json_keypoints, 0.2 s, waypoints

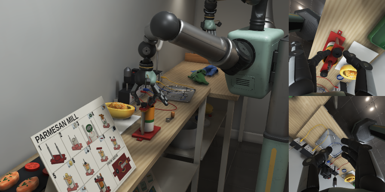R 456 -499 320, 0 0 -100, -90 44 0, 24, tips 0 -22 144, 23 20 146, 0 20 146, -23 19 146. L 421 300 168, 0 1 -100, 85 52 0, 32, tips 0 26 145, 23 -95 136, 0 -24 146, -23 -98 133. Base. Camera -343 1678 697, 46 -83 -30, -87 -50 5
{"right": {"points": [455.6, -499.2, 440.4, 475.8, -508.3, 320.5, 436.5, -489.1, 320.4], "thumb": [0.0, -21.5, 144.5], "index": [23.0, 19.5, 146.1], "middle": [0.0, 19.9, 146.4], "ring": [-23.0, 19.3, 146.5]}, "left": {"points": [421.1, 299.6, 288.5, 443.0, 313.9, 168.5, 398.7, 286.6, 168.4], "thumb": [0.0, 25.6, 145.1], "index": [23.0, -94.5, 136.0], "middle": [0.0, -24.1, 146.4], "ring": [-23.0, -98.4, 132.9]}, "base": [0.0, 0.0, 0.000]}

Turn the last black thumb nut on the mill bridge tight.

{"right": {"points": [455.5, -499.3, 440.7, 475.7, -508.4, 320.8, 436.3, -489.1, 320.7], "thumb": [0.0, -21.4, 144.4], "index": [23.0, 18.8, 146.1], "middle": [0.0, 19.8, 146.9], "ring": [-23.0, 18.8, 146.5]}, "left": {"points": [421.3, 299.8, 288.8, 434.1, 322.5, 168.8, 407.2, 277.9, 168.8], "thumb": [0.0, 25.7, 145.0], "index": [23.0, -98.7, 132.0], "middle": [0.0, -24.3, 146.1], "ring": [-23.0, -102.0, 129.4]}, "base": [0.2, 0.0, 0.000]}
